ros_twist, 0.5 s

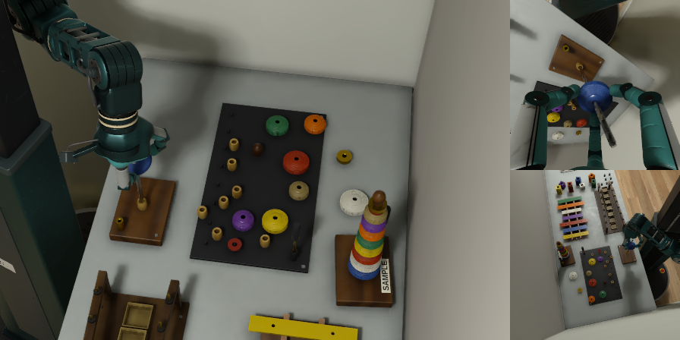R 3 -219 172, 33 14 -94, 87 35 35, 50, tips 0 -34 152, 29 17 152, -28 16 153. Base. Camera -667 -820 1332, 52 28 -81, 49 -87 1

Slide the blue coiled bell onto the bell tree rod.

twist: {linear: {x: 0.000, y: 0.000, z: -0.167}, angular: {x: 0.07, y: -0.21, z: 0.00}}
gripper: {position: 0.035}
thumb: {thumb_x: 0.000, thumb_y: 0.000, thumb_z: 0.000}
index: {index_x: -0.003, index_y: -0.001, index_z: 0.000}
middle: {middle_x: 0.000, middle_y: 0.000, middle_z: 0.000}
cmd_vel: {linear: {x: 0.000, y: 0.000}, angular: {z: 0.000}}
